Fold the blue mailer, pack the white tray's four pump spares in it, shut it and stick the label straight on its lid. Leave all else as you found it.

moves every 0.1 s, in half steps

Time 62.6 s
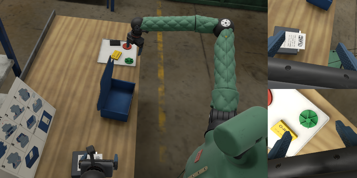C550 R523764560497600501572503430095e648688534 L488726351505568573600495498110e512721191

R507494526497520500500 L502496493
R504494510499510501500
hold
hold
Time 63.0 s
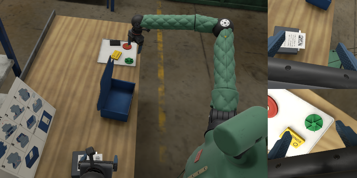C550 R524764564497600500564502423095e648688534 L488726350506568573600495498110e513721191

R502496496501500499500
hold
L500500497
L499500499
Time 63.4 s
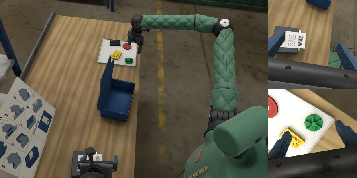C550 R524764563498600501564502423095e647688534 L488726350506568573600494498110e513721191

hold
hold
hold
B499498502
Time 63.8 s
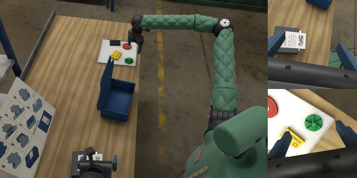C550 R524764563498600501564502424095e647688534 L488726350506568573600494498110e512721191

B495493506
B490485513
B485477520
B480469526
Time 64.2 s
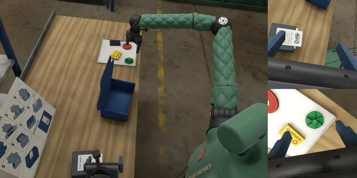C550 R521763563498600501568502427095e646688539 L494726348502567574600494502110e524721191

B475462532
B472456538
B469450542
B466445547
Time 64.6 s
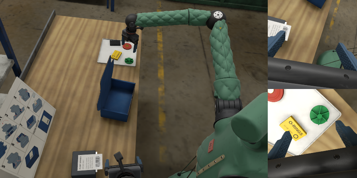C550 R515763564498600500575502434095e641688554 L510726348495567574599494512110e558721194

B465443548
L503498500 B464441550
B462440552
B463441550
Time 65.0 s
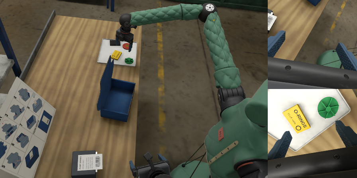C550 R505764564498600500585502447095e632688572 L536726350483568572596494528110e603721204

B464442549
B466445547
B468449543
B472456537
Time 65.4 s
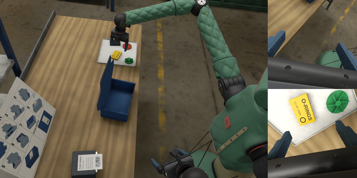C550 R497764563498600500591502459095e621688587 L556726355473568569591495541110e643721220

B475461533
B480469527
B485476521
B490485513
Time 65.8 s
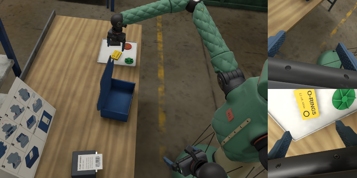C550 R493764562498600499594502465095e614687596 L566726358468568567588495547110e666722231

B495493506
hold
hold
hold
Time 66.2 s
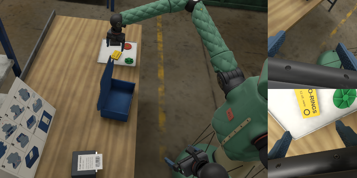C550 R492764561498600500594502466095e613687597 L568726358468568566587494548110e669722233

hold
R509530522500500500474 L504496502
R512562537500500497500
R516580545
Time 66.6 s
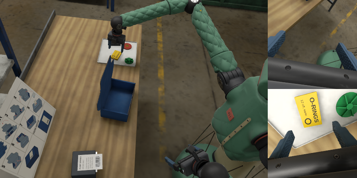C550 R493771565499600499594501466082e614691599 L568726358468568566588495548110e669721233

R513576542501502499500
R510566526
R507550507
R504534499
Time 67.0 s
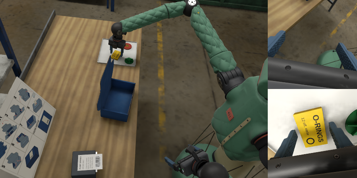C550 R494787571500600500594500465069e614698602 L568726358468568566588495548110e669722233

R503518497
R503508497
R503502500
R503498500
hold
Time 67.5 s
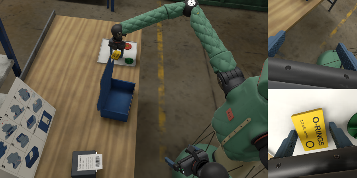C550 R494789571500600500594500465069e613699602 L568726358468568566588494548110e669722233

R503498500500500500480
hold
hold
hold
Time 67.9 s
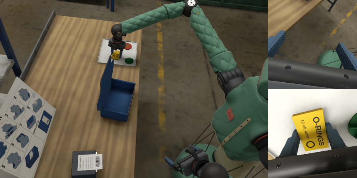C550 R494789571500600500594500465053e613699602 L568726358468568566588494548110e669721233

R504496499
R503486497
R503470497
R504440499
R504422499
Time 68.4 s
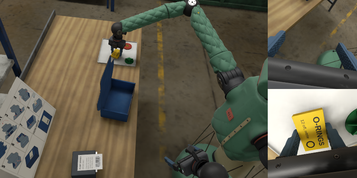C550 R494783571500600500594500465053e614698602 L567726358468568566588494548110e669722233

R503442500
R501476499
hold
hold
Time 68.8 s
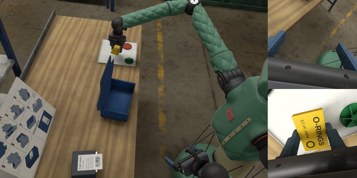C550 R494777571500600500594500465053e615695602 L568726358468568566588494548110e669722233

R515490475500486500500
R531482445500470500500
R546474416500454500500
R554470398500446500500
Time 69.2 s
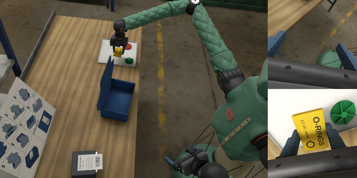C550 R499774561500600500599500484053e617695602 L568726358468568566588495548110e669722233

R557470390500440500500
R558472388500438500500
R553472388499440499500
R546472386499440499500
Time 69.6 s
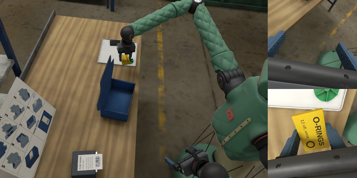C550 R511769537499600500596501529053e618692602 L568726358468568566588494548110e669722233

R533474384499438499500
R523476382499436499500
R509478379500436500500
R498480378499436501500
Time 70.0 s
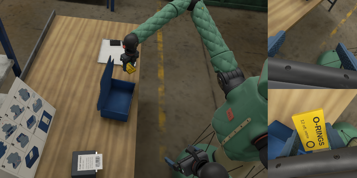C550 R515764513500600501573500569053e609682593 L568726358468568566588494548110e669721233

R490482375497434500500
R484484375499434499500
R478488377500438500500e413468415
R474492378499442501500
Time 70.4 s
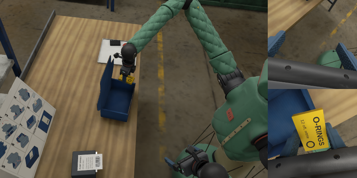C550 R512762490500600501538499592053e594672577 L568726358468568566588494548110e669721233

R470498379497464500500
R464504382497486500500
R465508395
R469508412e432508424
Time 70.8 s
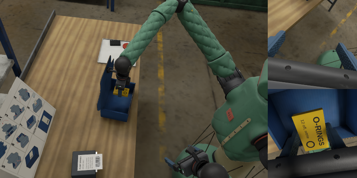C550 R506762464500600501517499599053e578666557 L568726358468568566588494548110e669721233

R478506439e443532457
R486504467e459530475
R494500487
hold
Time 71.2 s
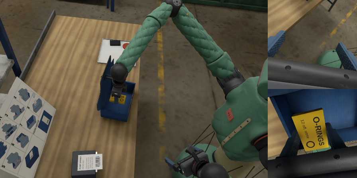C550 R501764453500600500517500599053e571670551 L568726358468568566588494548110e669721233

hold
hold
hold
hold
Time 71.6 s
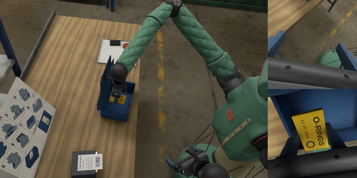C550 R501763452500600500517500599053e571670551 L568726358468567566588494548110e669721233

R501500504
R500500506
hold
hold
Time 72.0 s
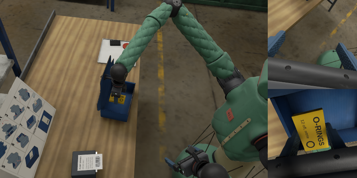C550 R501764453500600500517500599053e571670551 L568726358468568566588494548110e669721233

hold
R501540501
R501584504
R500606506
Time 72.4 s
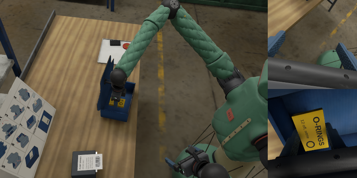C550 R501776453500600500517500599053e569673550 L568726358468567566588494548110e669721233

R500596506
R501568504
R503534503e479526492
R504510502
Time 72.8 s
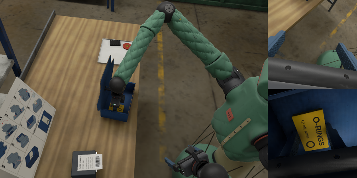C550 R500789453500600500517500599053e564678549 L568726358468568566588494548110e669721233

R503504503500500500512
hold
hold
hold
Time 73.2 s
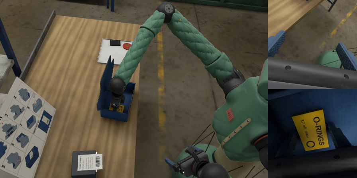C550 R500789453500600500517500599065e564679549 L568726358468567566588494548110e669721233

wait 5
R503496500
hold
hold
hold
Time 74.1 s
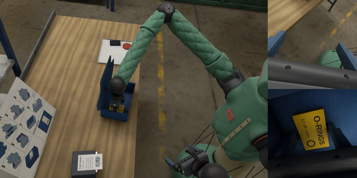C550 R500789453500600500517500599065e564679549 L568726358468567566588494548110e669721233

R503466503
R505434509
R523420541500504500500
R544428573500510500500
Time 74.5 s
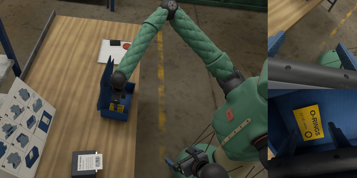C550 R502778456500600500518500598065e570674554 L568726358468567567588494548110e669721233

R550432592500512500500
R547438597500514500540e571508585
R537452601500516500540
R528464609501520499540
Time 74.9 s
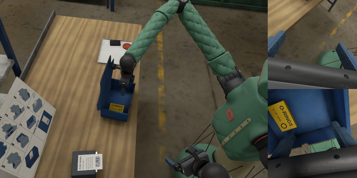C550 R512765476499600499528501596091e587675573 L568726358468567566588494548110e669722233

R516480617501526499519
R509494624501530499500e558548574
R503502626501530499500e554558569
R500504626500530500500
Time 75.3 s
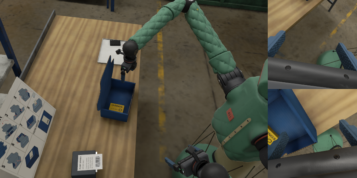C550 R514763501500600500547501588110e602685590 L568726358468567566588494548110e669721233

R499504627500530500500
R497504626501532499500
R493504627503532500500
R490504627503532500500e536568537
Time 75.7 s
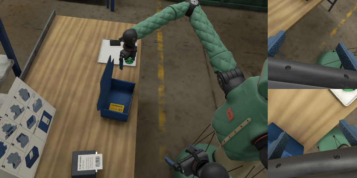C550 R513765528500600499566501575110e615701604 L568726358468568566588494548110e669721233

R484506622501532499500e530562530
R478508625501534499500e522552521
R471506623503536500500e515536514
R465504620503536500500e505518506
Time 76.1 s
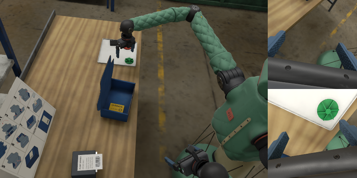C550 R509766551500600499580501560110e622715610 L568726358468568566588494548110e669722233

R461506618503536500500e497504500
R458506618503538500500
R458506618503538500500
R460504614501536501500
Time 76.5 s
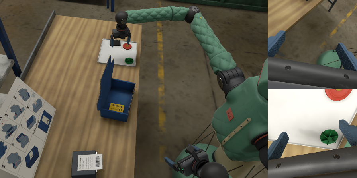C550 R500768576500600499593500536110e622716610 L568726358468568566588494548110e669722233

R465504601501530501500
R470504586503526500500
R478500563503520500500
R488498538503512503500
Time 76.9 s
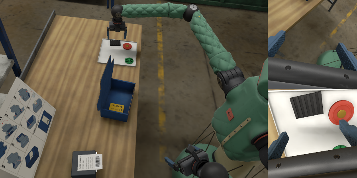C550 R492770598501600499599500514110e619712608 L568726358468568566588495548110e669722233

R496496520501506501500
hold
hold
hold
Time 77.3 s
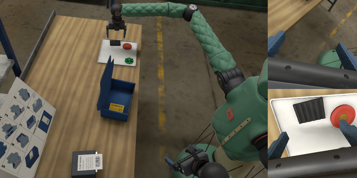C550 R491770600500600500599500512110e618711608 L568726358468568566588494548110e669722233

hold
hold
R504494496
R503494495
hold
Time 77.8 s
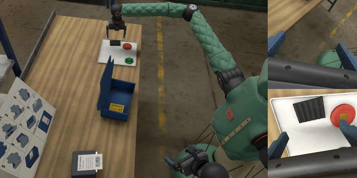C550 R491770600500600500599500512110e618711607 L568726358468568566588494548110e669722233

hold
hold
R504516510501498501484
R500538521
R500548527500498500500
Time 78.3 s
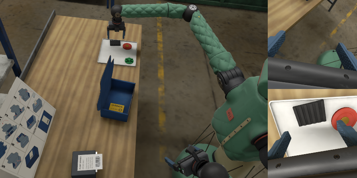C550 R491773601500600500599500513099e618713608 L568726358468568566588494548110e669722233

R499548525
R502548514
R503546503
R504534499
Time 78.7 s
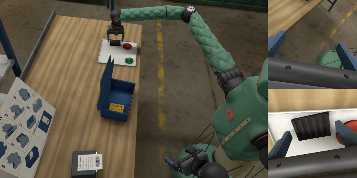C550 R490786606500600500599500513094e617715608 L568726358468568566588494548110e669722233

R504518499
R504508499
hold
hold
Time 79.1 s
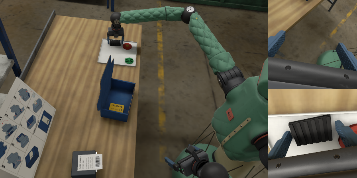C550 R490789606500600500599500513094e616716608 L568726358468568566588494548110e669722233

R503496500500500500480
hold
hold
hold
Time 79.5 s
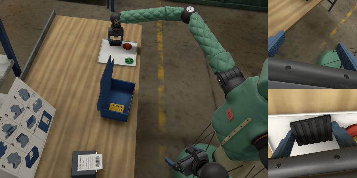C550 R490789606500600500599500513077e616716608 L568726358468568566588494548110e669722233

R504496499
R504486499
R504468499
R503438497e492484494
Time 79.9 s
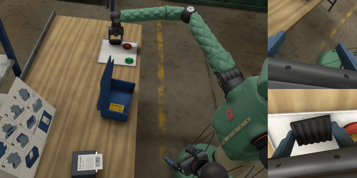C550 R490787606500600500599500513076e617715608 L568726358468568566588494548110e669722233

R503422497
R503442497
hold
hold
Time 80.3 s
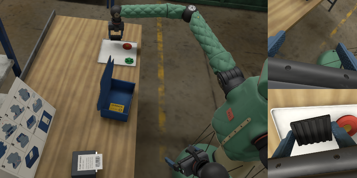C550 R490776605500600500599500513076e617713608 L568726358468568566588494548110e669722233

hold
hold
hold
R513490472500492500500
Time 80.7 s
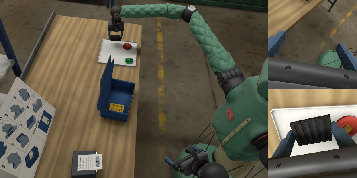C550 R490776605500600500599500514076e617713608 L568726358468568566588494548110e669722233

R520486442500482500500
R527482414501474501500
R531480394500468500500
R536478384500466500500
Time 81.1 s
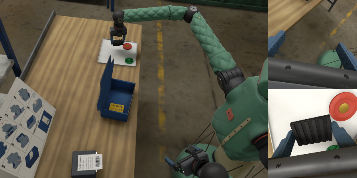C550 R495774589500600500595500531076e620715609 L568726358468568566588494548110e669722233

R536478384500464500500
R535480383499464499500e490480492
R533480384499464499500
R533482384499466499500
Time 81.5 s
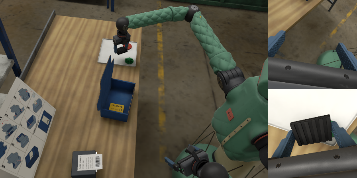C550 R502770564500600501584500555076e620714609 L568726358468568566588494548110e669722233

R535480383500466500500
R535480383500464500500
R536478382499464499500
R535478380497464500500e463446468
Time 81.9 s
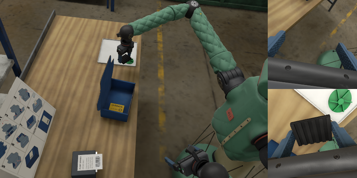C550 R509766536500600501564499576076e616704605 L568726358468568566588494548110e669722233

R533480384497464500500e459448464
R529482383499464499500e453438456
R522484381500462500500e443432446
R504488378500456500500e430430434
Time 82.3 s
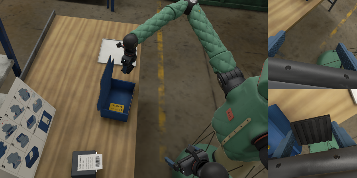C550 R514763511499600501541499591076e608692597 L568726358468568566588494548110e669721233

R485492382499452499500
R472496380499460499500
R469500385497478500500
R472500397499490501500
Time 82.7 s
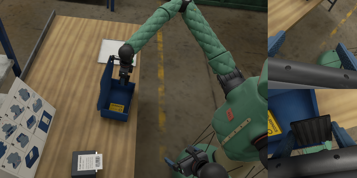C550 R508764487500600501518499598076e592679580 L567726358468568566588494548110e669721233

R475498415499496501500
R481498439
R488498465
R494496484
